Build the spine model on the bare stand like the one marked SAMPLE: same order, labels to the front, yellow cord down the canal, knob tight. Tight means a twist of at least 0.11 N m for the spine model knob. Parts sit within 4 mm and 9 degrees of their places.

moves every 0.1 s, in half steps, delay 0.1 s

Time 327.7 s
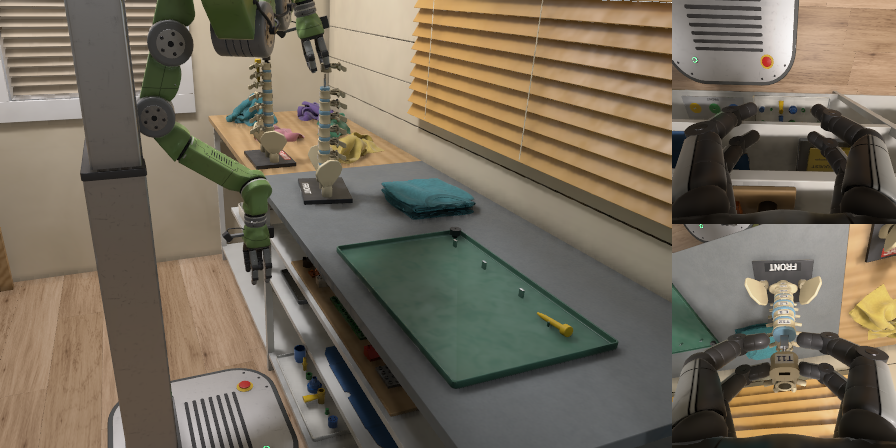C523 R491557647525597505485499599026t518479631i518521631m482522631r482478631e464514570 L449688600500600500465500594059t518538646i518462647m482462646r482538647e394575583

R499510497
Rr500517491
Rm500482491
Rr500518491
hold
hold
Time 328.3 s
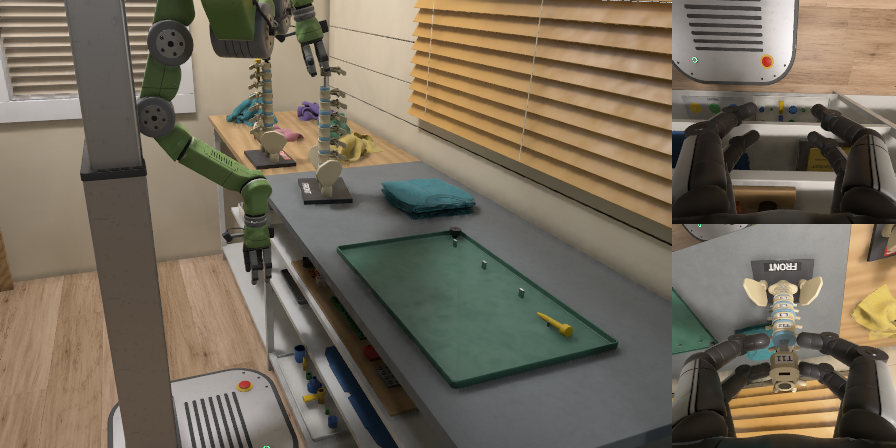C523 R491559647525597504485500599026t518479631i518521631m482522631r482478631e464515570 L449688600500600500465500594059t518538646i518462647m482462646r482538647e394575583

R499506497
R497514497m500481491
R497526497
R499534497
R500530496
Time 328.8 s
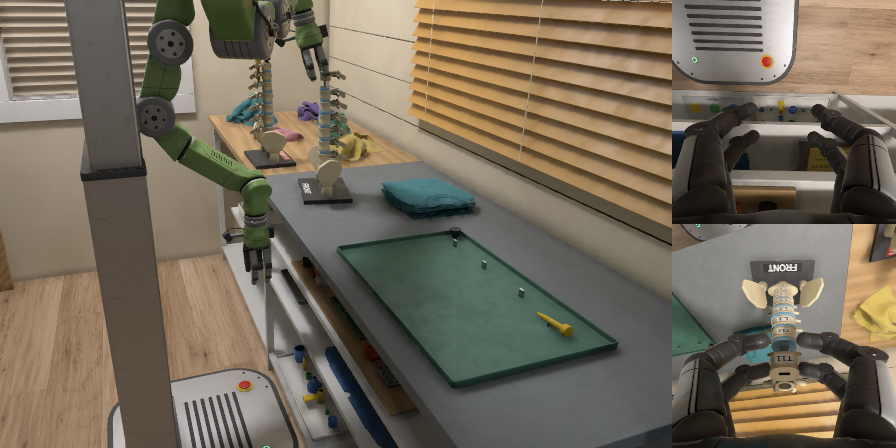C523 R491564648526597504485500599026t518479631i518521631m482522631r482478631e464519570 L449688600500600500465500594059t518538646i518462647m482462646r482538647e394575583

R499518497t500497500i500504500m500484491r500516491
Rt500491500i500509500m500490492r500510492
R499500497t500488502i500513502m500495496r500505496
Rm500497498r500503498
Ri500506502m500499500r500501500
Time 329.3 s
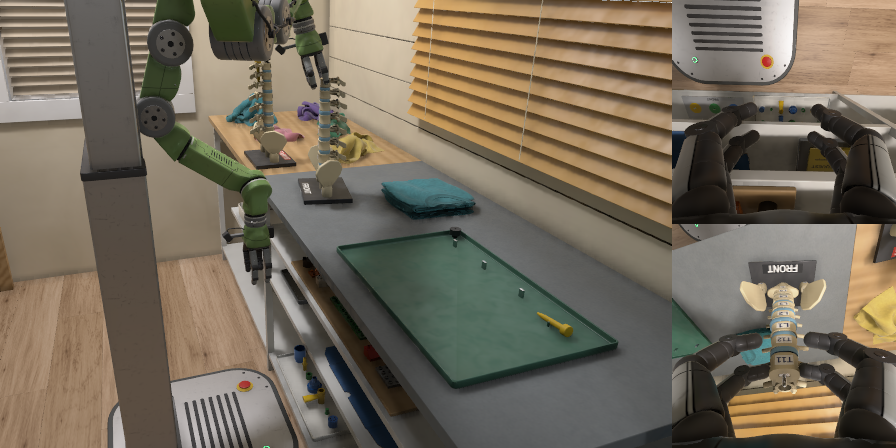C523 R491567648525597504485500599049t518467632i518533632m482523629r482477629e464520569 L449688600500600500465500594059t518538646i518462647m482462647r482538647e394575583

Rm500501501r500499501
Rm500502501r500497501
Rm500504501r500496501
Rm500505502r500495502
Rm500507502r500493502
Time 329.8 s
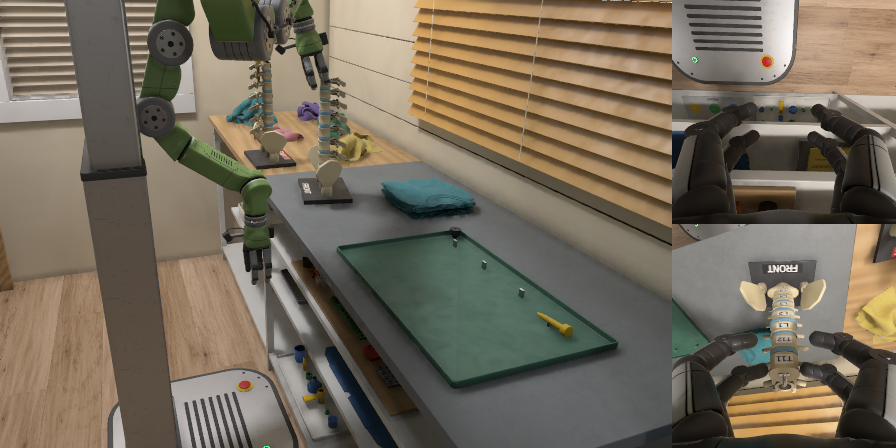C523 R491567648526597504485499599051t518466633i518534633m482527631r482473631e464520569 L449688600500600500465500594059t518538646i518462647m482462647r482538647e394575583

Rm500507502r500494502
hold
hold
hold
R492488494r500499500
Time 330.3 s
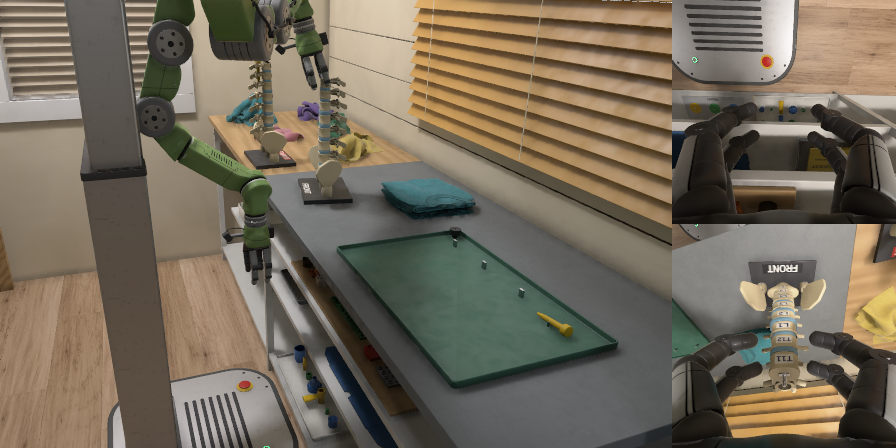C523 R491567648526597504485499599051t518466633i518534633m482533633r482467633e464520569 L449688600500600500465500594059t518538646i518462647m482462646r482538647e394575583

R483474495
R470454493
R464440488498500499500t500503498i500497498m500497498r500503498
R469436482498496499500t500509498i500492498m500492498r500508498
R486440472496494500500t500501500i500499500m500499500r500501500e493460486 Le500502500
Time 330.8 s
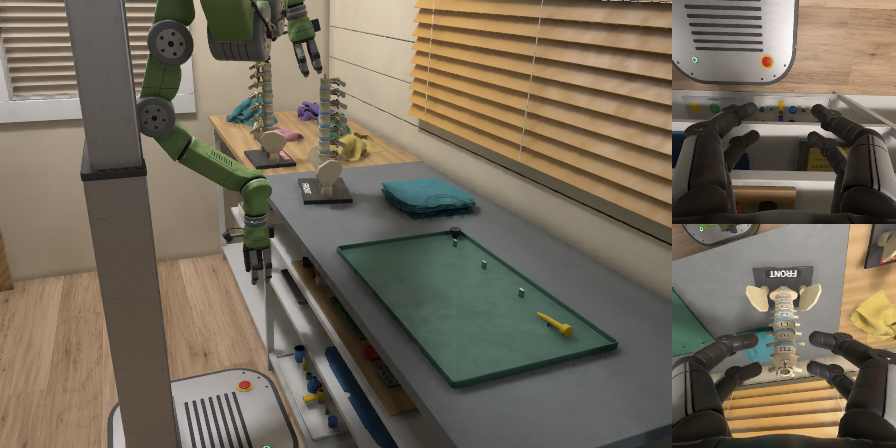C523 R484555646526596505483500599045t518470631i518531632m482531631r482469631e460515568 L449688600500600500465500594059t518538646i518462647m482462647r482538647e394575583

R521460457492490499500t500504498i500492497m500492497r500508497e509470475 Le500504500
R554482445489484500500t500505499i500497499m500497499r500503499e523488467
R582504431487480501500t500507499i500494499m500494499r500506499e536514461
R599516423487476501500i500496501m500496501r500504501
R604524417485476500500
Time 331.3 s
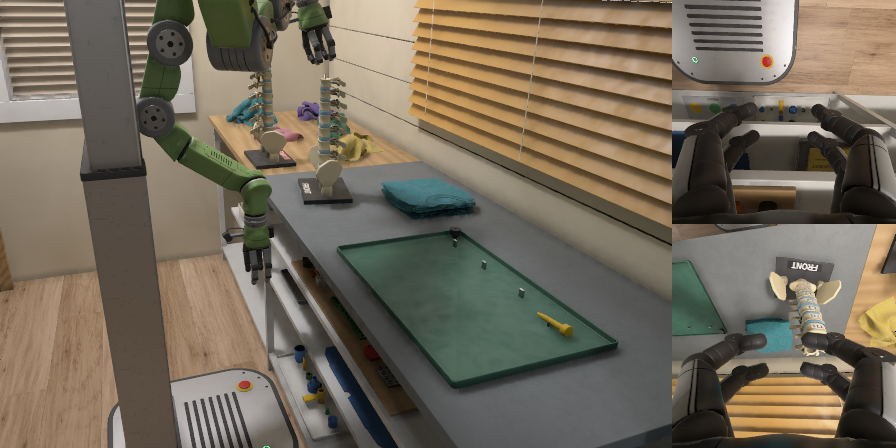C523 R499551631526597501468508595031t518477630i518524631m482524630r482476630e467515559 L449688600500600500465500594059t518538646i518462647m482462646r482538647e394575583

R603524414484474502500t500498500i500498500m500498500r500502500
R597524412484474502500t500506497i500486494m500487494r500513494
R595524408484474502500t500499500i500499500m500499500r500501500
R594526406484472502500t500503499i500495498m500495498r500505498
R592526405485472504500t500498502i500506503m500506503r500494503
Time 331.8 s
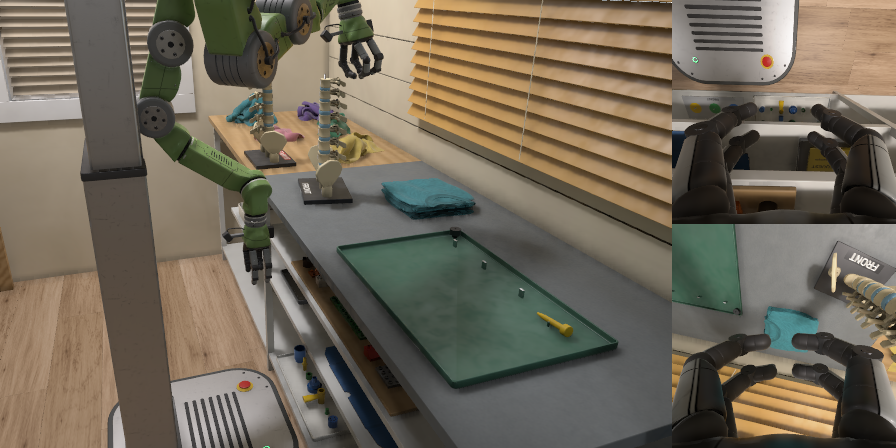C523 R525558608524597495446518582023t518479630i518517629m482518629r482483629e477519545 L449688600500600500465500594059t518538646i518462647m482462646r482538647e394575583

R589526401485472504500e533520455
R583526399485472504500e530528456 Le496502498
R582528396487470505500
R580526397489470506500i500501500
R576528396489470506500e528518460
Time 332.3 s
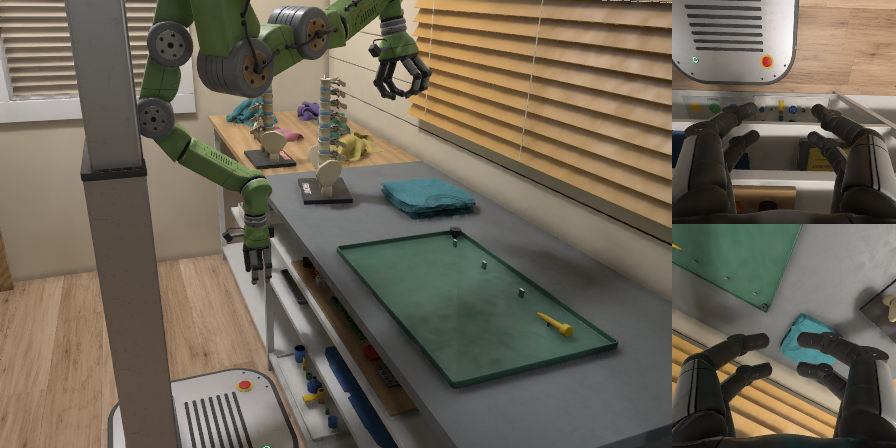C523 R550566580521597490423523560027t518478631i518521631m482522631r482479631e485524533 L449688600500600500465500594059t518538646i518462647m482462647r482538647e394575583

R574528395488470508500e528516462
R573530392488470508500
R571528391491470507500
R568528390491470507500
R565528391491470507500
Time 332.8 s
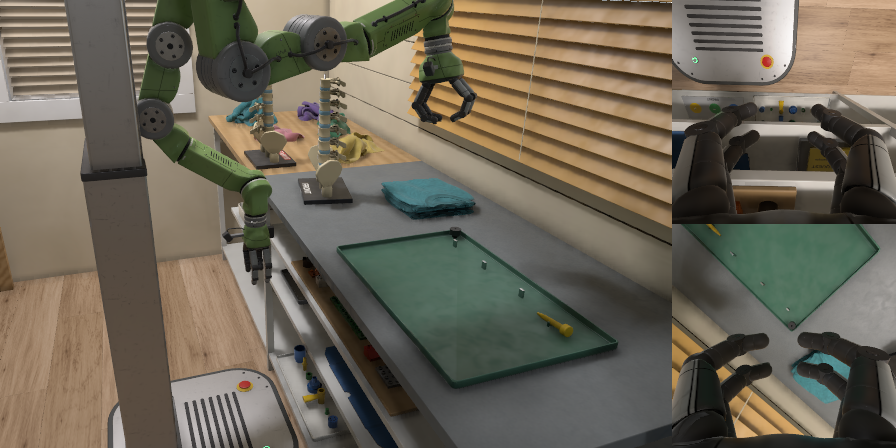C523 R567573554517598486409521537028t518478631i518522631m482522631r482478631e493527523 L449688600500600500465500594059t518538646i518462647m482462646r482538647e393576583

R564528388492472508500
R562528387494472508500
R560526387495472507500
R559526386495470507500
R555526384496472505500
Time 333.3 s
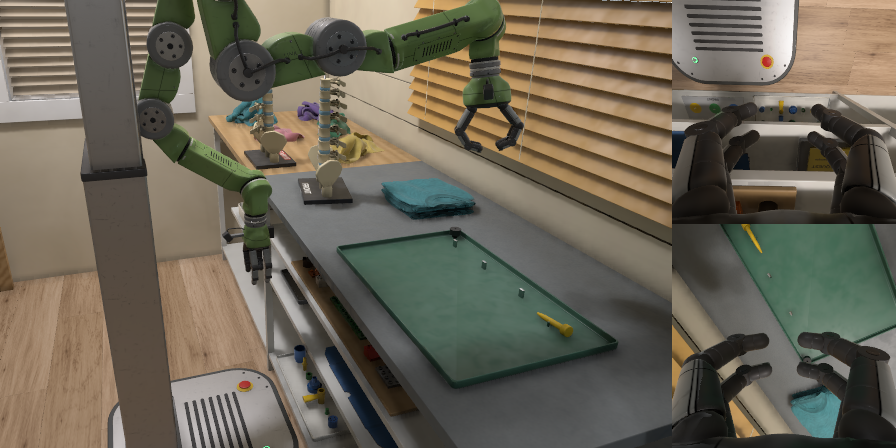C523 R584581524513598485401514510028t518478631i518522631m482522631r482478631e503528512 L449688600500600500465500594059t518538646i518462647m482462647r482538647e393576583

R553524383496474505500e541514457 Le500498500
R549524382496474505500e542514455 Le502498501
R548524379496474505500e543504451 Le502496501
R544524379497474503500e542504449 Le502496501
R540522378498474504500e541496446
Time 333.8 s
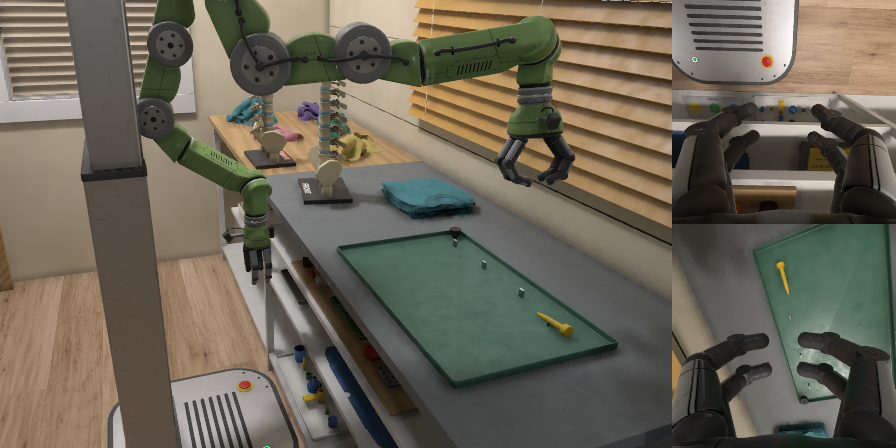C523 R599589489510598485402507483028t518478631i518522631m482522631r482478631e514529500 L450688600500600500465500594059t518538646i518462647m482462647r482538647e394575583

R537520376498476504500e542498444 Le498502499
R534518377497478501500e543494442 Le500500500
R529516388497480501500e537486446 Le502496501
R524514406497484501500e532486451 Le504498500
R515508435498488499500e524488465
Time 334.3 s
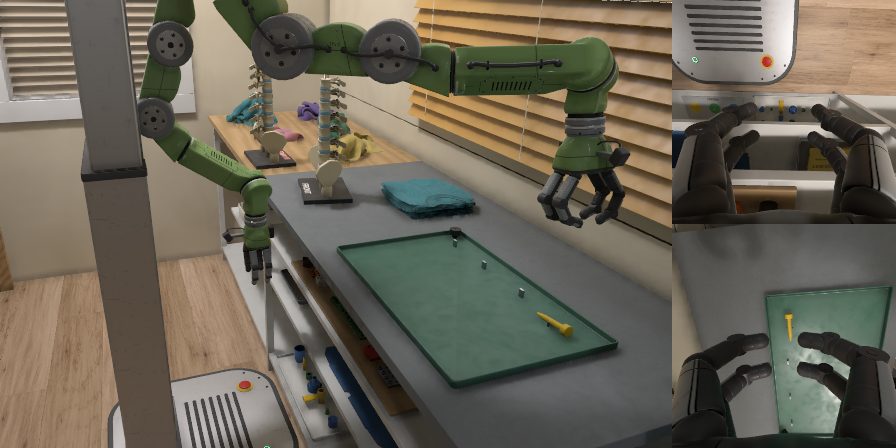C523 R607594462509599486406503467028t518478631i518522631m482522631r482478631e525525485 L449688600500600500465500594059t518538646i518462647m482462647r482538647e394575583

R509504460499492497500e514490478
R504500482e507494490
Re503498497
hold
hold
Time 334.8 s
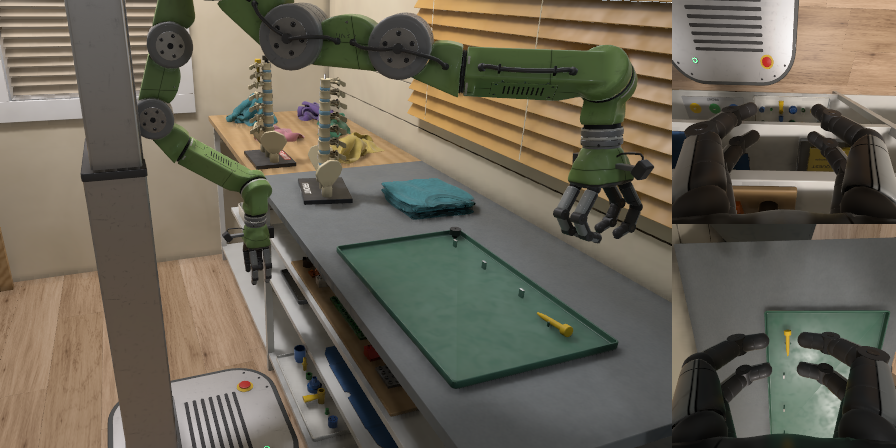C523 R608595456510599486407504463028t518478631i518522631m482522631r482478631e527524482 L449688600500600500465500594059t518538646i518462647m482462647r482538647e393576583

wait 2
R497498503
R495498507
hold
R497496503
hold
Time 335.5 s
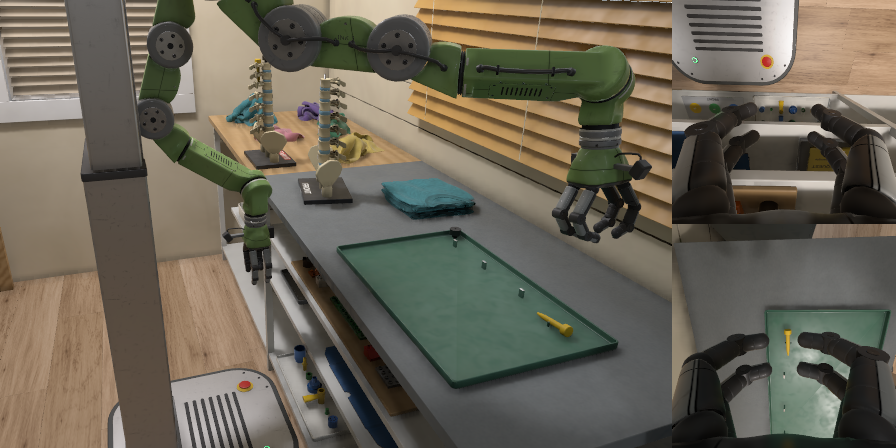C523 R608595457510598486407504463028t518478631i518522631m482522631r482478631e527524482 L449688600500600500465500594059t518538646i518462647m482462646r482538647e393576583

hold
R497500501 L497502501
R497508501e503508499 L497510501
R497520501e502524501 L498522499e504520502
R497534503e502538501 L500536500e504534502
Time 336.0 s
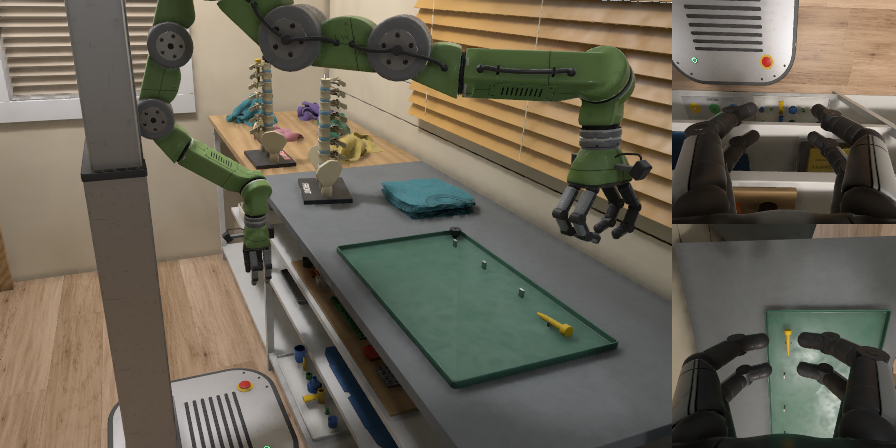C523 R608596457510598486407504463028t518478631i518522631m482522631r482478631e527527482 L449690600500600500465500594059t518538646i518462647m482462646r482538647e394578583

R497544501e502544501 L499546502e505542502
R497552501e503546499 L497552501e508546501
R497544501500500500500e503542499 L498548499e504544502
R497542503e502544501 L498546499e502544501
R497540501e502544501 L499542502e502544501
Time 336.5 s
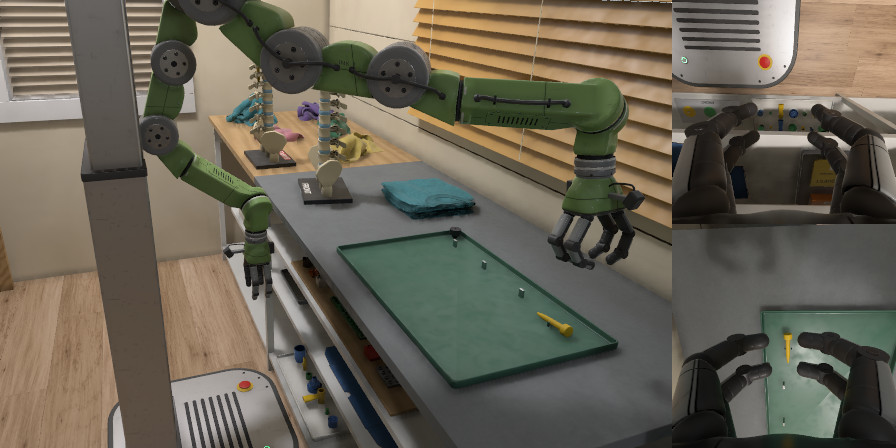C523 R608610457510599486407504463028t518478631i518522631m482522631r482478631e527539482 L449704600500600500465500594059t518538646i518462647m482462646r482538647e395589583

R497540501e502542501 L499542502e502542501
R497536501e500540500 L499538502e500540500
R497536501e500540500 L498538499e498540499
R497538501e500540500 L498540499e500542500
R497540501e502540501 L499542502e502542501
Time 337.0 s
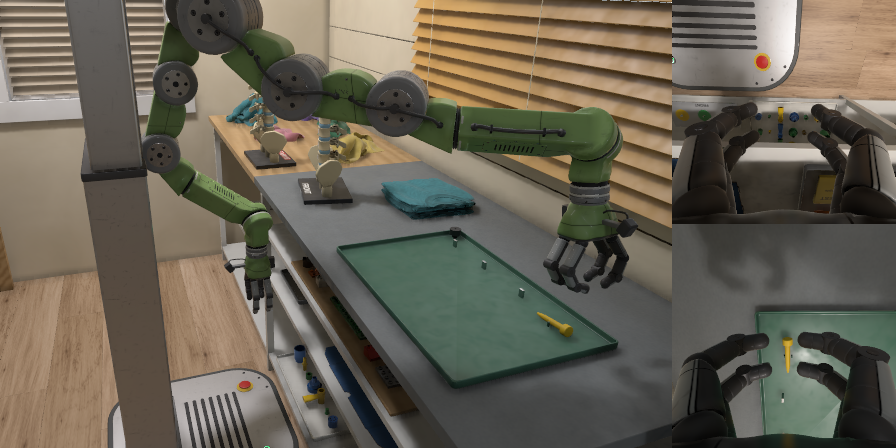C523 R608621457510599486407504463028t518478631i518522631m482522631r482478631e527550482 L449715600500600500465500594059t518538646i518462647m482462646r482538647e395600583

R497538501e500540500 L499540502e500542500
R497538501e500540500 L499540502e500542500
R496536500e500540500 L498538499e498542499
R497526501e500538500 L498528499e492538499
R497512501 L498514499e494524499
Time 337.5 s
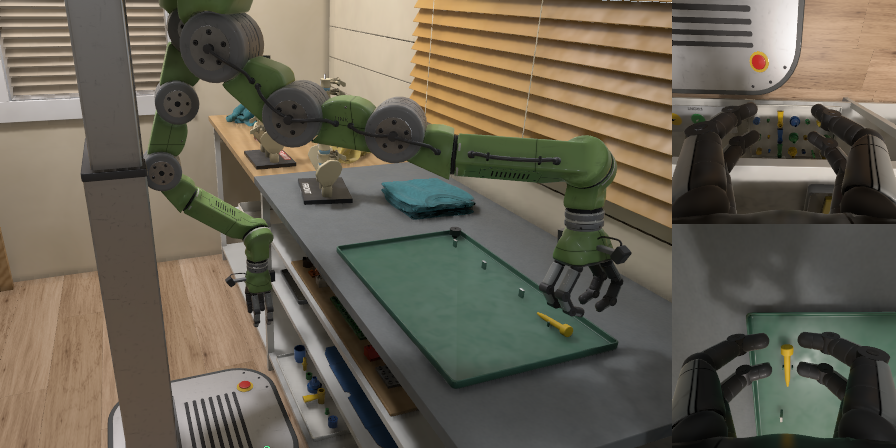C523 R608631457510599486407504463028t518478631i518522631m482522631r482478631e527561482 L449724600500600500465500594059t518538646i518462647m482462646r482538647e394611583

hold
L499500502
hold
hold
R497502501
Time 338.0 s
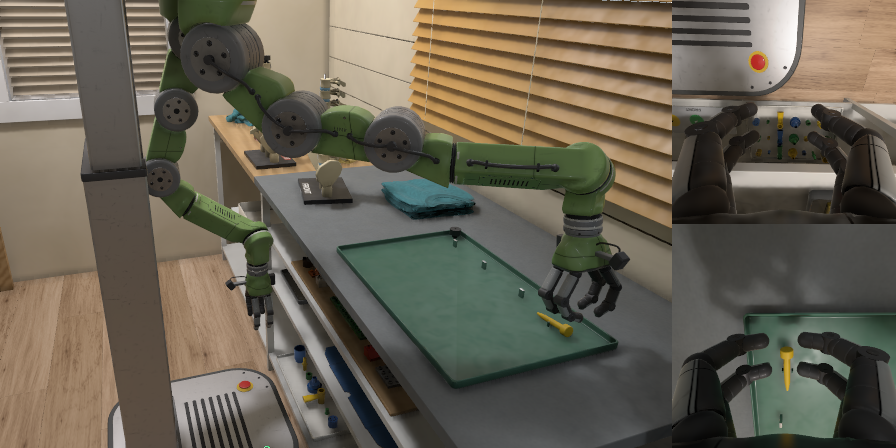C523 R608632457510599486407504463028t518478631i518522631m482522631r482478631e527561482 L449725600500600500465500594059t518538646i518462647m482462647r482538647e394612583

R497506501
R497508501
R497510501
R498510499
R498508499
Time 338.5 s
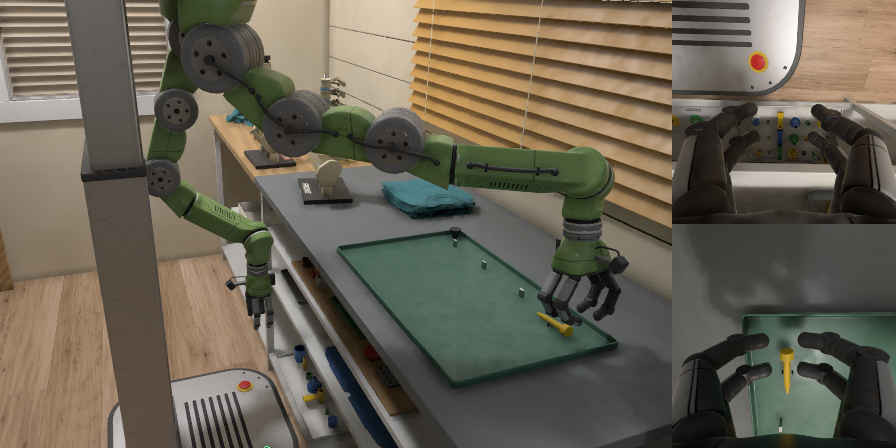C523 R608634457510599486407504463028t518478631i518522631m482522631r482478631e527562482 L449725600500600500465500594059t518538646i518462647m482462646r482538647e394612583

R497502501
hold
R497498501
hold
hold
R496508500498500499500
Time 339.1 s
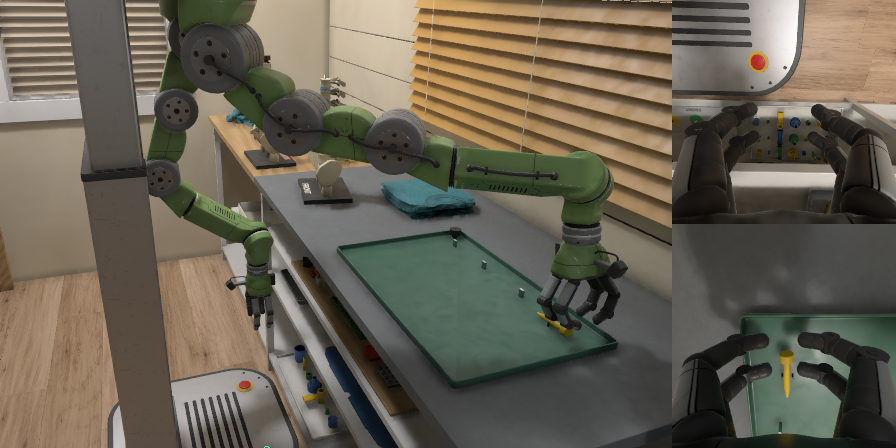C523 R608635457510599486407504463028t518478631i518522631m482522631r482478631e527562482 L449725600500600500465500594059t518538646i518462647m482462647r482538647e394612583

R496518498
R496530498498500499500
R498534499t500504500i500497500m500497500r500503500
R495532502498500499500t500506500i500495500m500495500r500505500
R497516501i500495500m500495500
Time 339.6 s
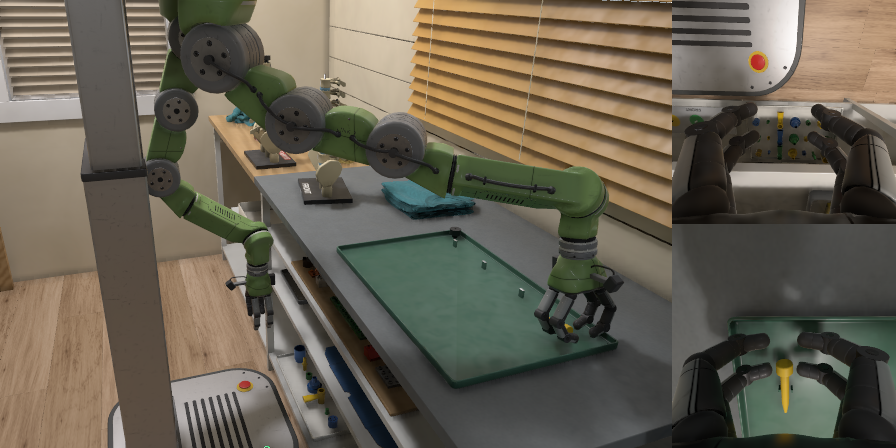C523 R608643456510598484407504463022t518481631i518520631m482520631r482480631e528564482 L449725600500600500465500594059t518538646i518462647m482462647r482538647e394612583

R497506501t500503500i500495500m500495500r500505500
Rt500502500i500495500m500495500r500505500
R497498501t500502500m500500499r500500499
Rt500498499i500499499m500499499r500501499
Rt500502497i500494496m500492496r500508496
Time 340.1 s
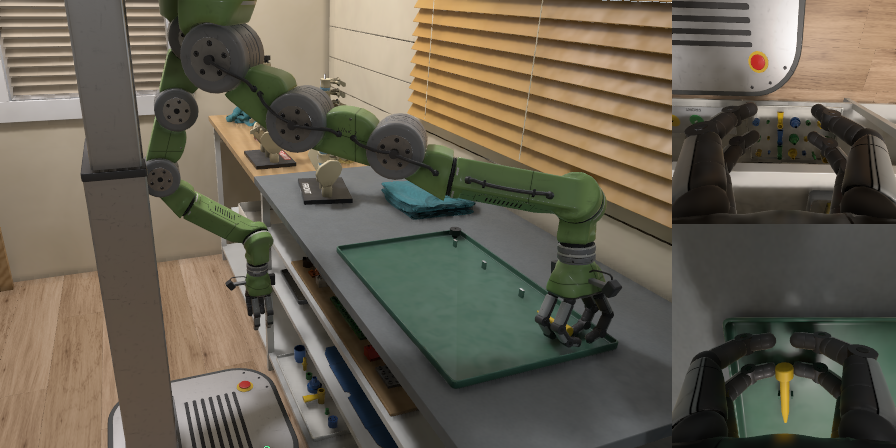C523 R608644456510598484407504463013t518485631i518513631m482517631r482483631e528565482 L449725600500600500465500594059t518538646i518462647m482462646r482538647e394612583

Rt500508494i500486491m500483491r500517491
Rt500514491i500479485m500476484r500524484
R497496501t500512492i500482487m500475483r500525483
R497486501t500506497i500491495m500479487r500521487
R497474503t500501501i500496499m500484492r500515493
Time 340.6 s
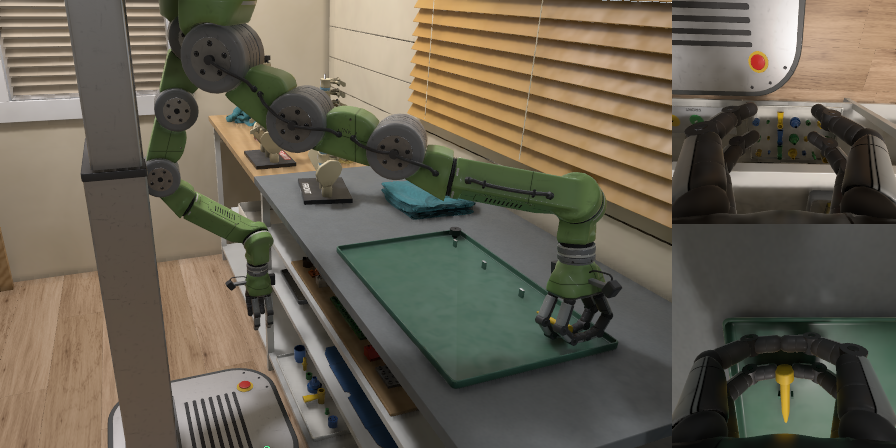C523 R608643456510598484407504463000t518492625i518504624m482515629r482486628e528565482 L449725600500600500465500594059t518538646i518462647m482462647r482538647e394612583

R494458515498496499500t500497503i500501502m500490496r500509497
R493446530494492499500t500495505i500510505m500498501r500502502
R489438556487488499500i500510505m500497501r500502502
R486432581484482497500r500503501
R483434604478476495500i500503502m500495499r500504499
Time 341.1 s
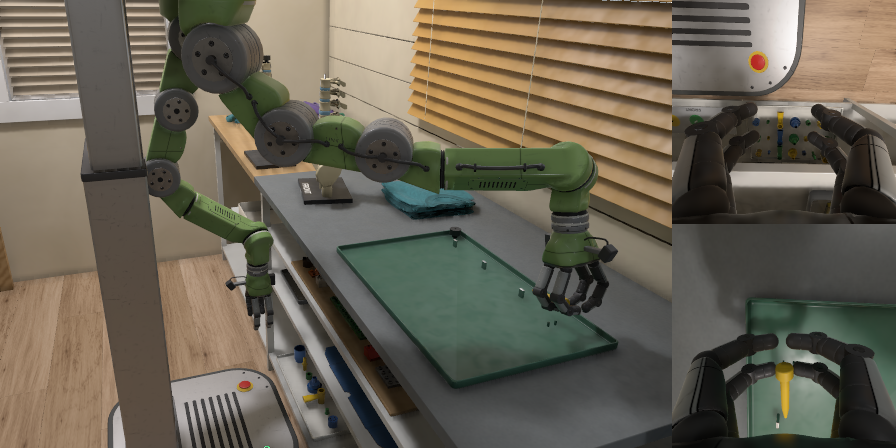C523 R606629467514596478411503455009t518487630i518512630m482516632r482484632e521569490 L449725600500600500465500594059t518538646i518462647m482462646r482538647e394612583

R480436616475474493500r500505498
R477438623475472491500m500494498r500506498
R478436621475470491500m500494497r500507497
R476436620474470489500m500493497e456498561 Le500500500
R475434618475472487500r500508497
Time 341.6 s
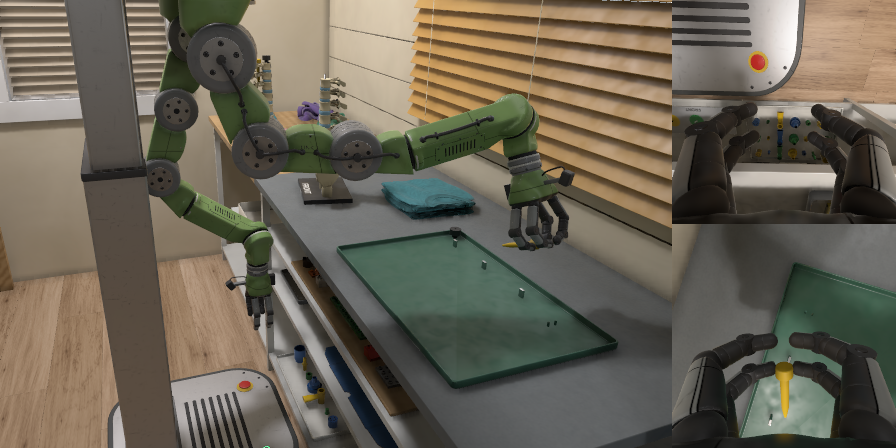C523 R601611501533586461428497431010t518487630i518513631m482516632r482484633e508573508 L449725600500600500465500594059t518538646i518462647m482462646r482538647e394612583

R473432617478472486500m500492496r500508496
R473432617479474484500
R471434616479474482500m500491496r500509495
R469434615481474483500m500491495
R468436613484474482500r500510495
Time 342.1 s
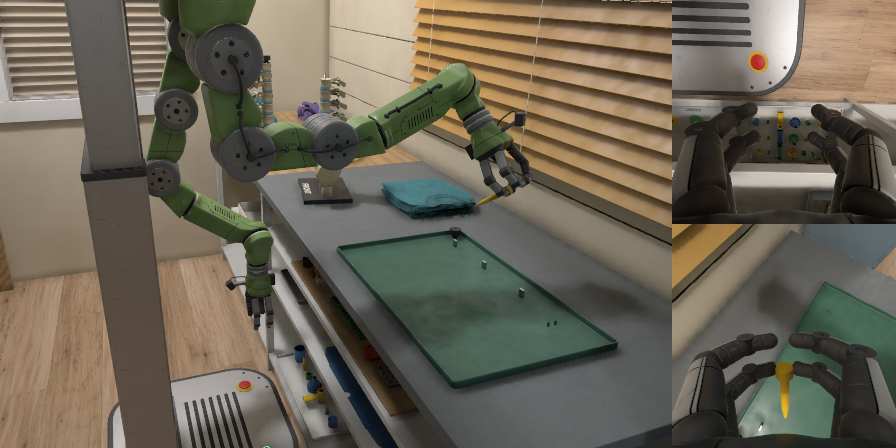C523 R595594528553573457444493418010t518487630i518513631m482516632r482484632e496572521 L449725600500600500465500594059t518538646i518462647m482462646r482538647e394612583

R467436610485476480500m500490495r500510495
R463436610485476480500m500490495r500510494
R460434611487476479500r500511494
R456438610490478478500m500489494
R453440608490478478500r500511494
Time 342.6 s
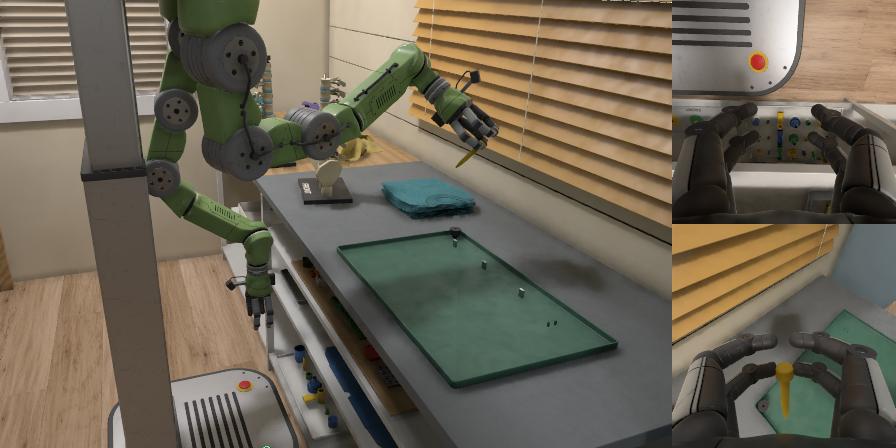C523 R585577558574556463461491408010t518487630i518513631m482516632r482485631e488571531 L449725600500600500465500594059t518538646i518462647m482462647r482538647e394612583

R449442607492478479500m500488494
R447442606494478480500m500488494r500512493
R442444603494480478500
R438446602496480479500m500487493r500513493
R432448601496480479500r500513493
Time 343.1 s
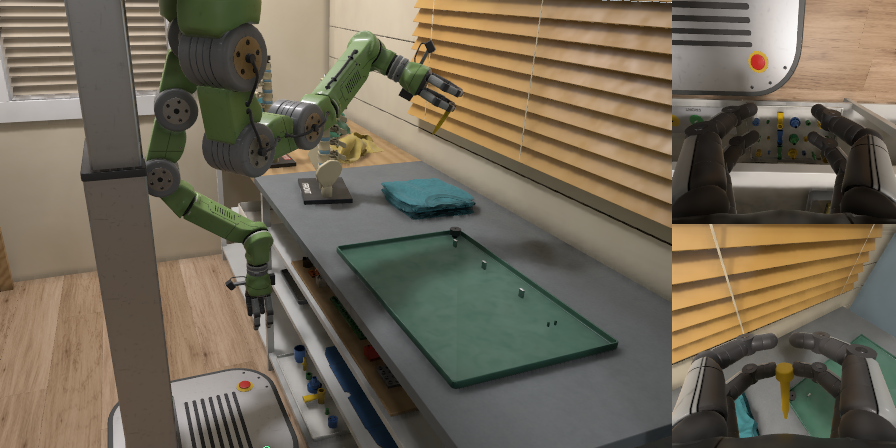C523 R571561587589538476478491403010t518487630i518513631m482515631r482485631e479569542 L449725600500600500465500594059t518538646i518462647m482462647r482538647e394612583

R429448598498482480500
R425452596500482480500m500486493
R422452595500482480500r500514493
R417454590500482480500m500486492r500514492
R412456586503482479500m500485492
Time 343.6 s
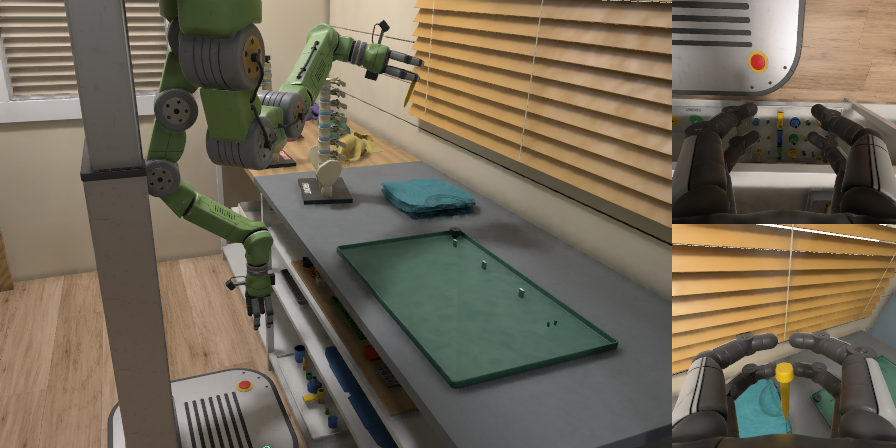C523 R551548614597520491492493401010t518487630i518513631m482515631r482485631e470566552 L449725600500600500465500594059t518538646i518462647m482462646r482538647e394612583

R409458584504482480500r500515492
R408460580504484482500
R411462570505486485500m500484492
R417468560504488486500m500484491
R431474548503490488500r500516492
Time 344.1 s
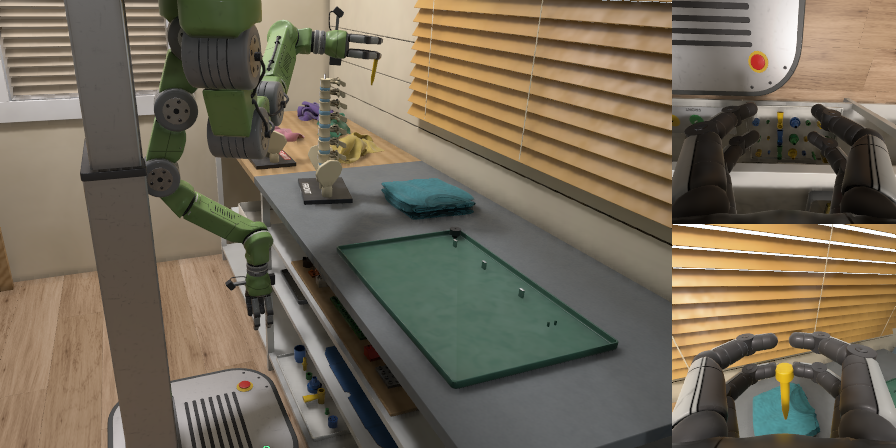C523 R528538635600505504504496400010t518487630i518513631m482515631r482485631e459562560 L449725600500600500465500594059t518538646i518462647m482462646r482538647e394612583

R442480538504490491500m500483491
R448484530503492493500r500516491
R452486525503494493500r500517491
R453486523502494495500
R455486524502494495500m500482490
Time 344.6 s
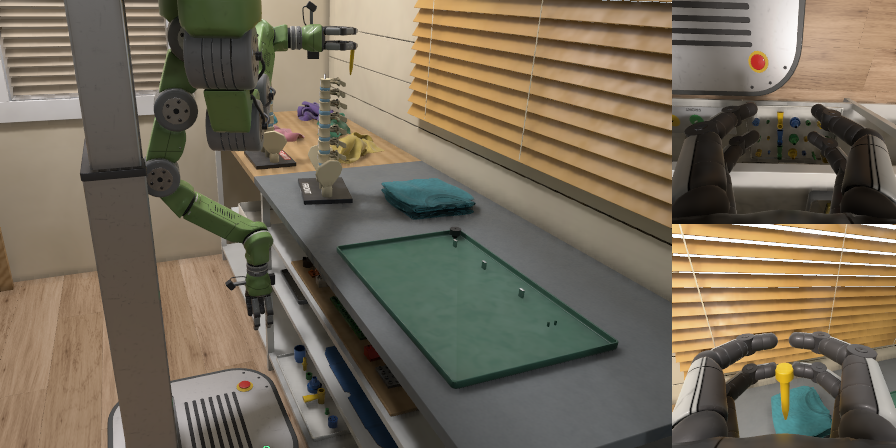C523 R514533644599498510510498401010t518487630i518513631m482515631r482485631e452559564 L449725600500600500465500594059t518538646i518462647m482462646r482538647e394612583

R455486524502494495500
R461488520502494495500r500518491
R468496514502496495500
R478502510502498496500m500481490r500518490
R487508505501498498500
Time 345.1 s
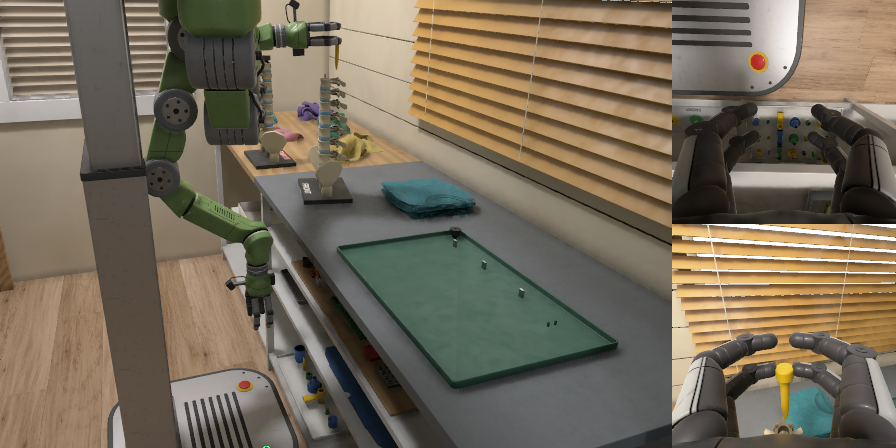C523 R504532649599493514514499401010t518487630i518513631m482515631r482485631e448557566 L449725600500600500465500594059t518538646i518462647m482462647r482538647e394612583

R496510500m500481489r500519490
R499510497
hold
R499502497m500480489
Rr500520489
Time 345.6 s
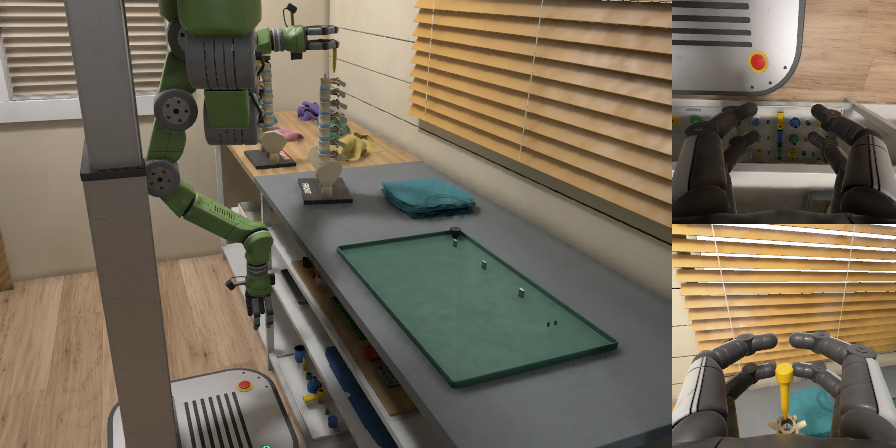C523 R504534650599493515515500401010t518487630i518513631m482515631r482485631e448558566 L449725600500600500465500594059t518538646i518462647m482462647r482538647e394612583

hold
Rm500480488
hold
Rm500479488r500521489
hold
Rr500521488
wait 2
Rm500478487
R500498496r500522487
R501498492
hold
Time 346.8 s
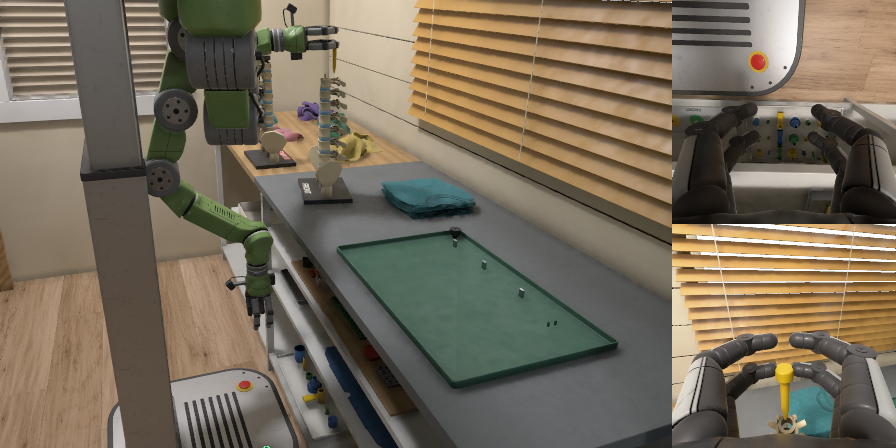C523 R504534649599493515515500401010t518487630i518513631m482515631r482485631e448558566 L449725600500600500465500594059t518538646i518462647m482462647r482538647e394612583

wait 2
Rm500477486
Rt500501500i500498500m500484491r500516491
R501504498t500505500i500495500m500494498r500506498
R503510497i500495500m500497499r500503499
R503518497t500504500i500495500m500498499r500502499
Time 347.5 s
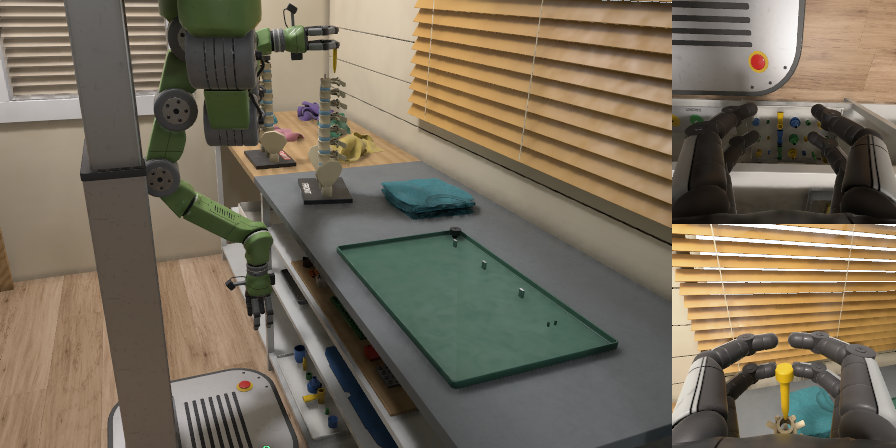C523 R504535649599493515515500401005t518489630i518510631m482516632r482485632e448559566 L449725600500600500465500594059t518538646i518462647m482462647r482538647e394612583

R503526499t500503500i500495500m500498499r500502499
R501540498t500503500i500496500
R499552497t500503500m500498499r500502499
R499562497t500499499i500498498m500497498r500503498
R499566497t500499499i500497498m500496498r500504498e500520496
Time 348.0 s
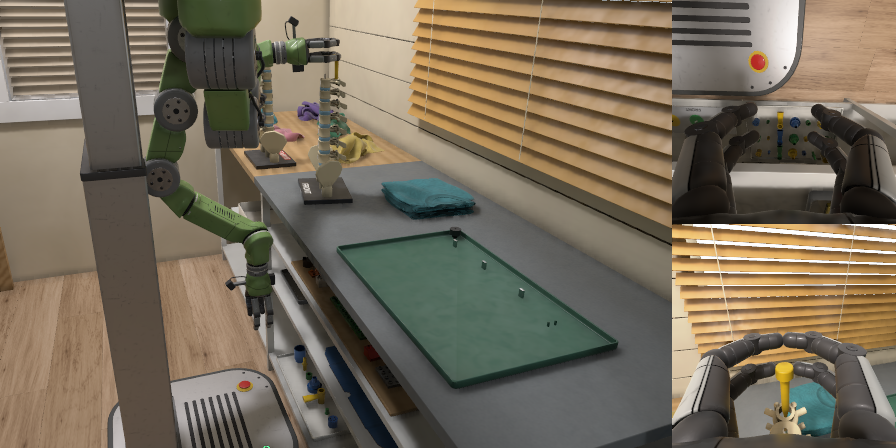C523 R505545650599493515515500401000t518493631i518506632m482517632r482484632e449564564 L449725600500600500465500594059t518538646i518462647m482462647r482538647e394612583

R499554497e499514497
R499530497r500504498e500508500
R499510497e499504502
Re499500502
R500498496t500498500i500502500m500499499r500501499
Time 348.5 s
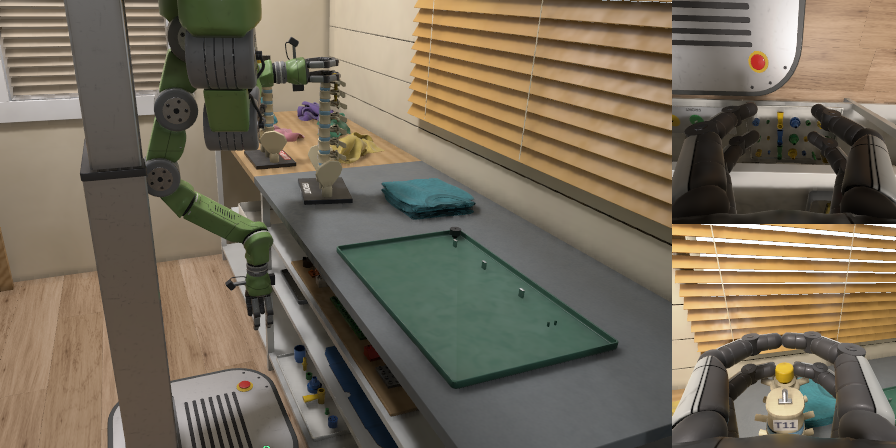C523 R505555650599493515515500401000t518491630i518505631m482516631r482484631e449567564 L449725600500600500465500594059t518538646i518462647m482462646r482538647e394612583

Rt500489502i500512500m500505499r500495499
Rt500483500i500520500m500509499r500490499
Rt500484500i500519500m500510499r500490499
Ri500513500m500507500r500493500
Rt500497500
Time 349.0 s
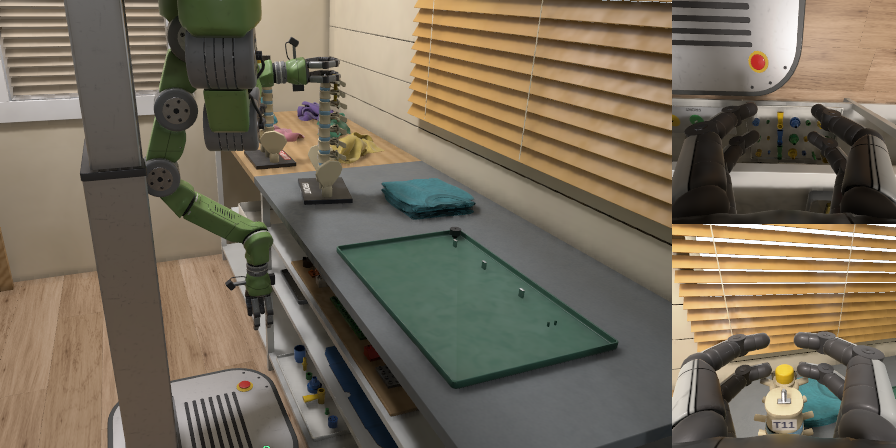C523 R505555649599493515515500401035t518474631i518525631m482526630r482474630e449567564 L449725600500600500465500594059t518538646i518462647m482462647r482538647e394612583

hold
hold
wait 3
R498486499
R496470498
R493446497
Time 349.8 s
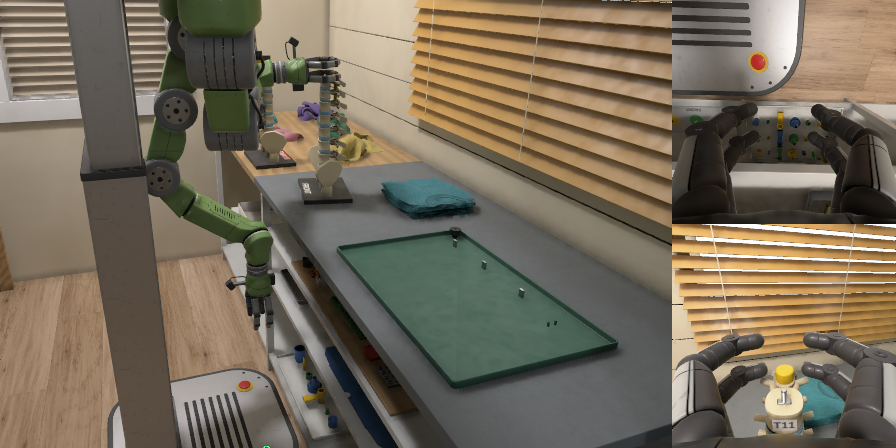C523 R505553650599493515515500401038t518473631i518527631m482527631r482473630e448566564 L449725600500600500465500594059t518538646i518462647m482462646r482538647e394612583

R492428494499500502500t500506500i500497500m500497500r500503500
R501426487500502504500t500511500i500492500m500492500r500508500
R516440479499504508500t500514500i500488500m500488500r500512500
R541470466498506514500i500488500m500488500r500512500
R564504454496508520500t500500499i500499500m500499500r500501500
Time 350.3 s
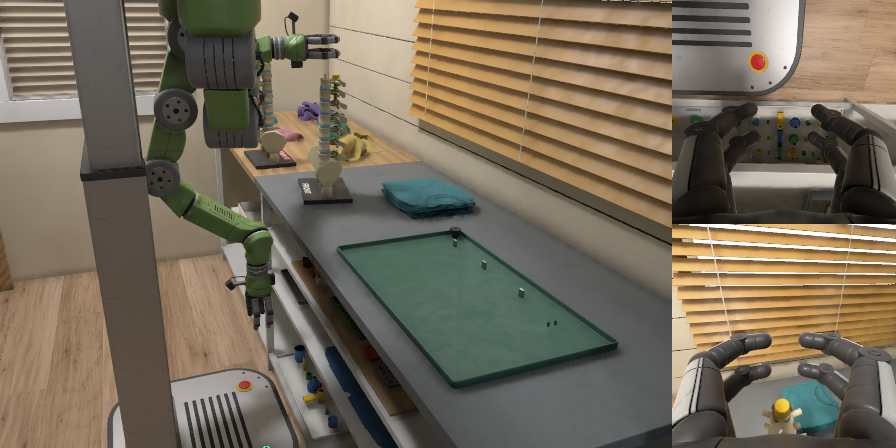C523 R506537647599498513513499401018t518485631i518519631m482518631r482482631e450559564 L449725600500600500465500594059t518538646i518462647m482462646r482538647e394612583

R582536442495512526500t500499497i500493496m500493496r500507496
R590554434496514529500t500496500i500498500m500498500r500502500
R588564427497514531500t500502501i500496501m500496501r500504501
R583568425498516534500t500503502i500498502
R577570423499516537500t500504498i500494497m500494497r500506497
